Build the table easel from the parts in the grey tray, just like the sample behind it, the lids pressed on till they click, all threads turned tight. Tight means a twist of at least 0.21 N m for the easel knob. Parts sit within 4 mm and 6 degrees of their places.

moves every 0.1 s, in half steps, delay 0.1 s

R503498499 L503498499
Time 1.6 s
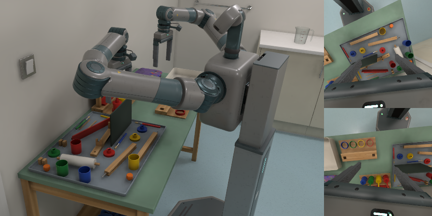C527 R507640671500600500449500414128e570587727 L459646570500600500449500414128e449591487

B499497499
B496489497
B491477493
B487465490
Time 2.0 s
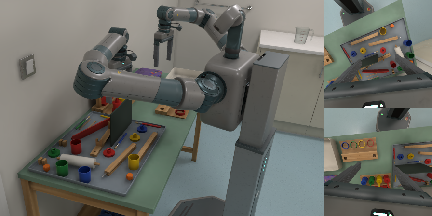C527 R509639673501600500449501414128e572587728 L461646571501600500449501414128e450591488

B483454486
B480446484
B477441482
B476437482
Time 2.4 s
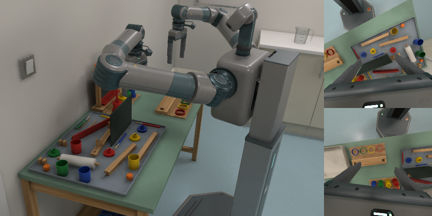C527 R530640690500600500445500416128e592587740 L478646590500600500445500416128e461591505

B476436481
B476436481
B477440481
B479445483
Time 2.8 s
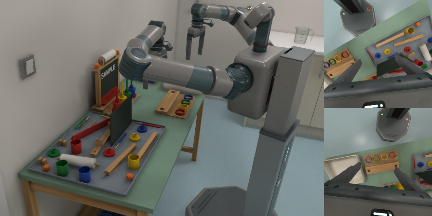C527 R559639709500600500441500419128e622587756 L501646613500600500441500419128e480591528

B482453485
B486462488
B490472492
B494484495
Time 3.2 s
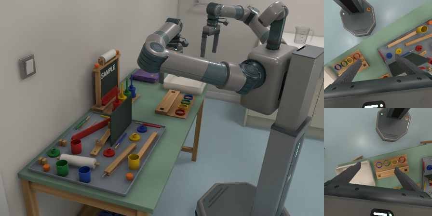C527 R580640723500600500438500422128e647587768 L519645629500600500438500422128e495591547

hold
hold
hold
hold
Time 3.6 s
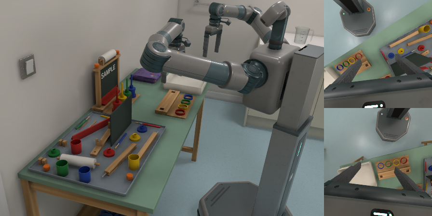C527 R582640724500600500437500422128e652587770 L520646631500600500437500422128e498592550

hold
hold
hold
hold
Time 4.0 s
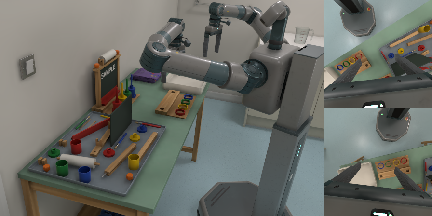C527 R583640725500600500437500422128e652587770 L521646631500600500437500422128e498591550

hold
R509500503 L498500493500504500500
R524502511 L495506485497510501500
R551518529 L483526464493524502500
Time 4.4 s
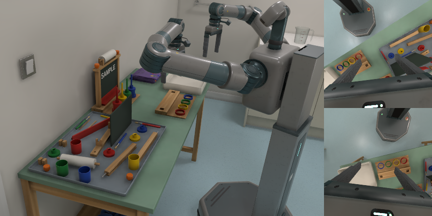C527 R583640725500600500437500422128e653587770 L520646630500600500436500423128e498591550

R578536548 L474552444490538503460
R605558564e623556525 L459582419484554503460
R620568573e646562519 L448600402482564504460
R630574577 L442612390478572501460
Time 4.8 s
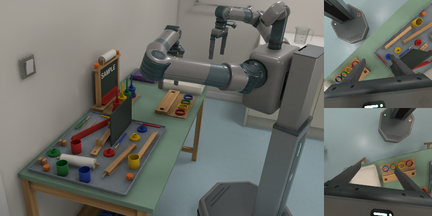C527 R596646733500600500437500422128e665593774 L515656621499600494420495440088e499597544

R631576579 L440616385477574500460
R626572575 L440618385475576497476
R615566569 L437618386474576495500
R587554553 L437618386473574492500e529544438
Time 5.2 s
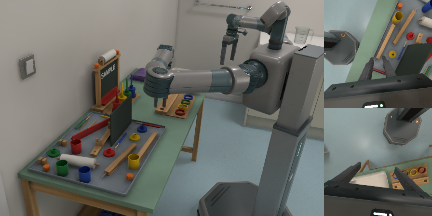C527 R617659747500600499437499422128e693605775 L505676602495598482402491480033e502610530

R556540533 L438616388474572490500
R526522516 L445610399476564491500
L453602417479554492500
L470584447487536495500
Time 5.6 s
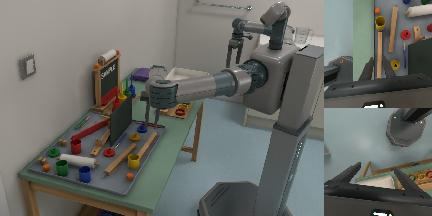C527 R626666753500600500437500422128e708611771 L495695583491595471402497521033e507617520

R503500499 L484564473
L497538490
hold
hold
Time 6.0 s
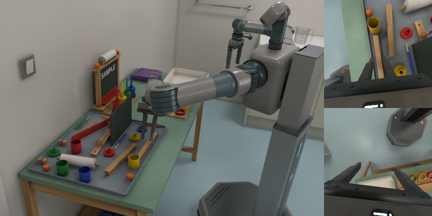C527 R627666753500600500437500422128e708611771 L492706578489594468405500533033e509621518

hold
hold
L500498500
hold
R503496499
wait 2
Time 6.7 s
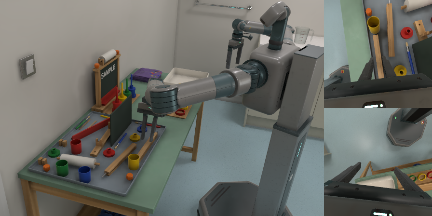C527 R627666753500600500437500422128e708611771 L492706578489594468405500532033e509621518

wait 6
L503496499
hold
hold
L503498499
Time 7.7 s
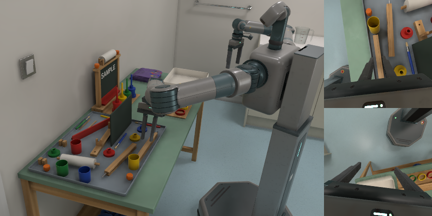C527 R627666753500600500437500422128e709611771 L492706578489594468405500532033e509621518

hold
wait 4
L501510498
L500524500
L500546500
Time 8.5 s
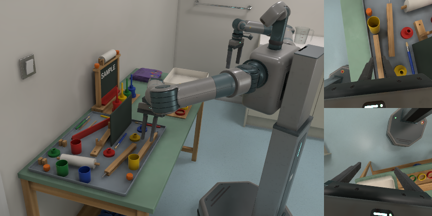C527 R627666753500600500437500422128e709611771 L492707578489594468405500532033e509621518

L498560499
L498558499
L500546500
L500526500
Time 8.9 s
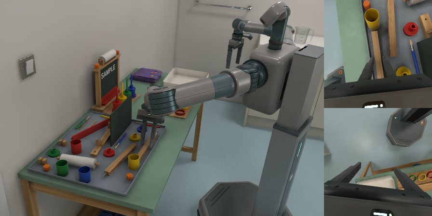C527 R627666753500600500437500422128e709611771 L492716578489594468405500532033e507624520

hold
hold
hold
L503498499500500500467
hold
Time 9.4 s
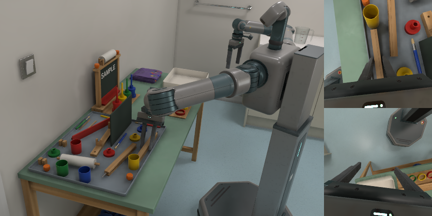C527 R627666753500600500437500422128e709611771 L492719578489594468405500532033e507625521

hold
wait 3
L500482500
L501464503
L504438512501498504500e498478499
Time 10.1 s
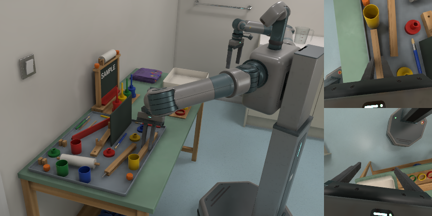C527 R627666753500600500437500422128e709611771 L492718578489594468405500532023e507625521

L508424526504494508500e495476509
L517430559508486518500e480476533
L523446594512478526500
L532462629517472534500
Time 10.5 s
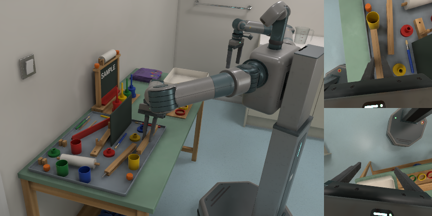C527 R627666753500600500437500422128e709611771 L493707582486594469404495529023e507621521

L536470647522468538500
L539472657528466540500
L541474657531464539500e453508666
L542472660533464538500
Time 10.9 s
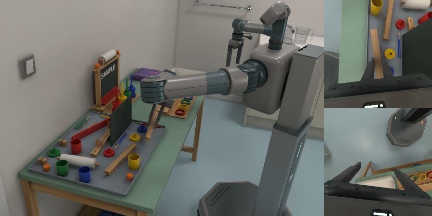C527 R627666753500600500437500422128e708611771 L498702606470592476405472511023e497622542

L542472660536466536500e474498684
Re497500501 L541470662538466535500e488464696
L542470660541468534500e505432704
L540470659543468535500e521416706
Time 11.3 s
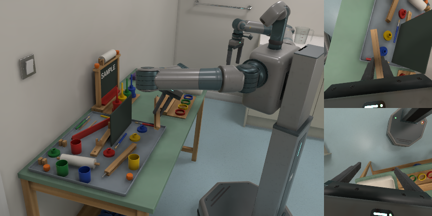C527 R627666753500600500437500422128e709611771 L504698633454588485414452484023e491621572

L541470657543470533500e539436697
Re500496500 L541468657544470531500e553448687
L541468657547472528500e566452675
L541468657550474527500e577460664
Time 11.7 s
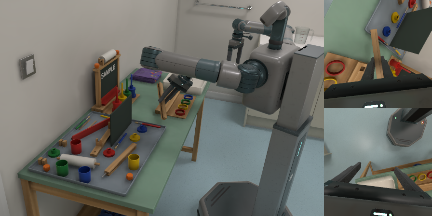C527 R627666753500600500437500422128e709611771 L510693661439579496430443457023e496609607

L541468657550476527500e583468652
L543468658552476525500e589482641
L543466658553478524500e591496629
L543466658556480522500e585524612
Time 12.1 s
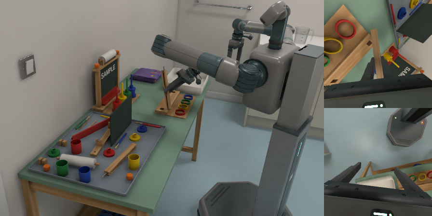C527 R627666753500600500437500422128e709610771 L516688688426567506448449432023e509603635

L543466658556484520500e580542597
R499498496 L543466658556486520500e585548593
L541466655557488519500e591546588
L542466649555490518500e592542580
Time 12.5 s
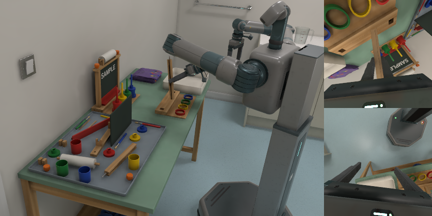C527 R627666753500600500437500422128e709610771 L523682716417554516463468413023e524608653

L539472638554492515500e586542567
L531488609543496511500e576542555
L521508578533498510500
L510526544
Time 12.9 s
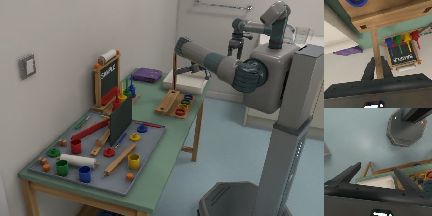C527 R627666753500600500437500422128e708610771 L530678740411539524471492405023e539614666

L504536518509500503500
L499530502
L499522496
hold
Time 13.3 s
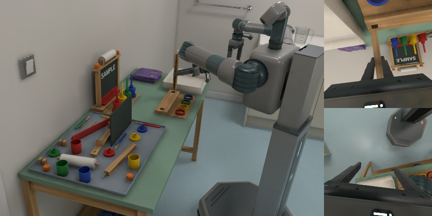C527 R627666753500600500437500422128e708610771 L531683746410534527471499404023e544621669

L499504497
hold
hold
hold
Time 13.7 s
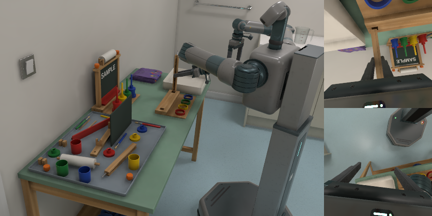C527 R627666753500600500437500422128e708610771 L531685746410534527471499404023e544622669

hold
hold
hold
L500496494
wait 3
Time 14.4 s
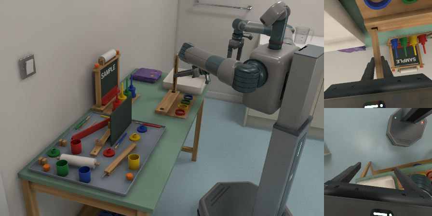C527 R627666753500600500437500422128e708610771 L531685746410534527471499404023e543622669

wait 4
L501502498
L503508499501500498500
L503514499
L503518499
L501520498
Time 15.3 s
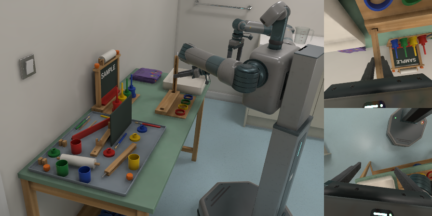C527 R627666753500600500437500422128e708610771 L531686746410535527471500404023e544623669

L501520496502502501500
L499528497
L499534497e506516502
hold
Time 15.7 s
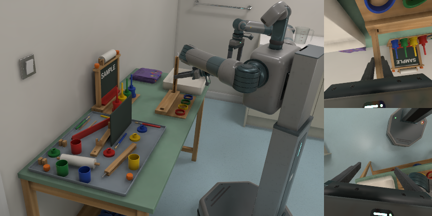C527 R627666753500600500437500422128e708610771 L531687746410532528471500404023e544625669

hold
hold
L499518497
L499508497
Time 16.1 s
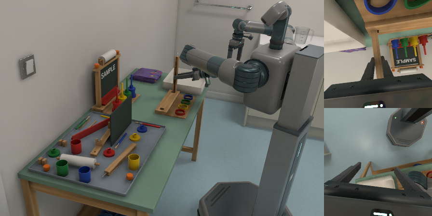C527 R627666753500600500437500422128e708610771 L531688746409531528471501404023e545626670

L499496497496500492500
L501482498
L503472497
L502466494
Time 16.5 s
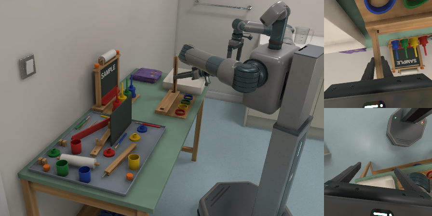C527 R627666753500600500437500422128e708610771 L531687746410534528471500404023e544624669

L502474494
hold
hold
hold
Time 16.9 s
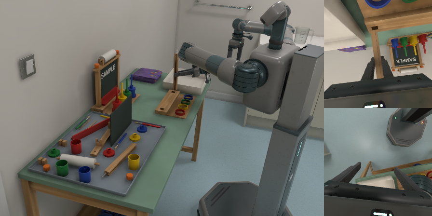C527 R627666753500600500437500422128e708610771 L531684746410535528471500404023e543622669

hold
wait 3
L501504496
L501512496501500498500
L501518496
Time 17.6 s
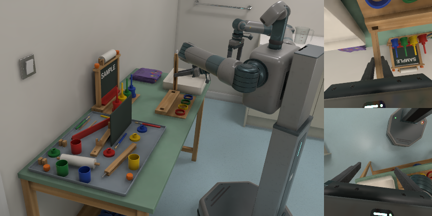C527 R627666753500600500437500422128e708610771 L531684746410534528471500404023e543622669

L501520498
L501522498
L501522498e512512507
L501524496e512512507
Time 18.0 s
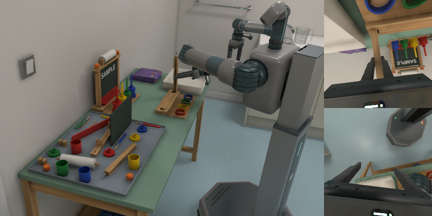C527 R627666753500600500437500422128e708610771 L531688746410535528471500404023e544625669

L501526496e508516503
hold
hold
hold
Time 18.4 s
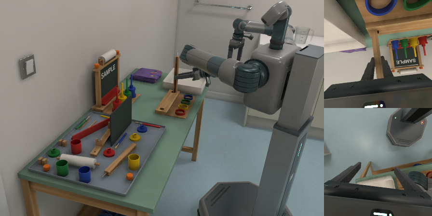C527 R627666753500600500437500422128e708610771 L532688746409532528471501404023e545625670

hold
L498526499
L499524497
L499516497
L499506497
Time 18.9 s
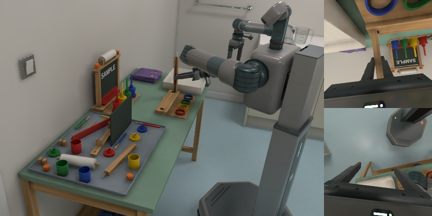C527 R627666753500600500437500422128e708610771 L531688746409532528471501404023e545626670

L499494497
L501482498
L501472496
L502464494
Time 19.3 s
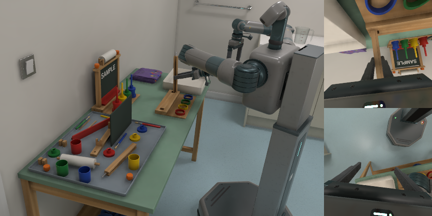C527 R627666753500600500437500422128e708611771 L531688746411535528471500404023e544625669

L502474494
L501486496
hold
hold
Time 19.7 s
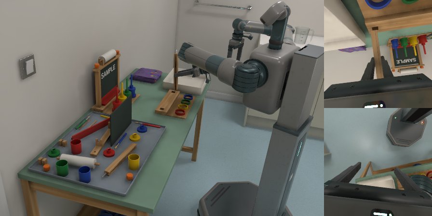C527 R627666753500600500437500422128e708610771 L531684746411535528471500404023e543622669

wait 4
L493502495499500502500
L489506494
L488512493499498502500
L493516495e509512505
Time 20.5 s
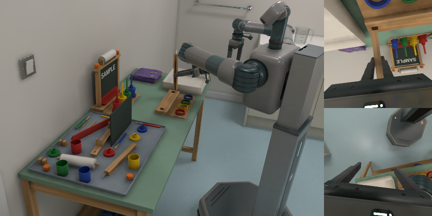C527 R627666753500600500437500422128e708610771 L531684746410535527471500404023e543622669

L499520497
L501520498
L501520496
L499522496
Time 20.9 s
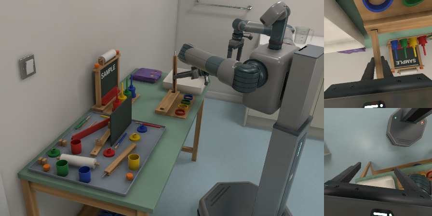C527 R627666753500600500437500422128e708611771 L530688746410534527472500404023e544624669

L499524496
L499532497
hold
hold
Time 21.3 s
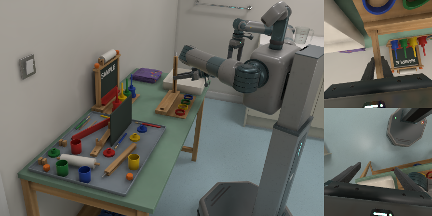C527 R627666753500600500437500422128e708610771 L530688745409532527472501404023e544626669

L498530499494502494500
hold
hold
L499514496
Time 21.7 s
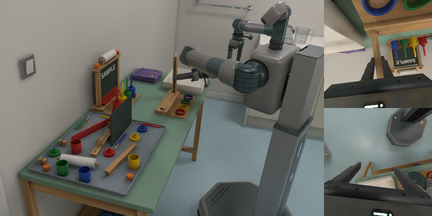C527 R627666753500600500437500422128e708611771 L530689746409531527472500404023e545627670

L499504497
L499492497
L501480496e494480498
L502470494e499474502
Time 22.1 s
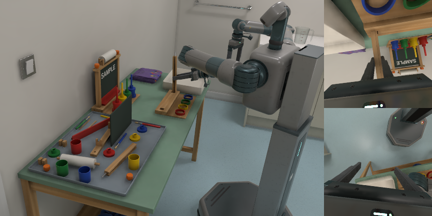C527 R627666753500600500437500422128e708611771 L529689746410534527471499404023e544626669

L502464494
hold
hold
L499496497
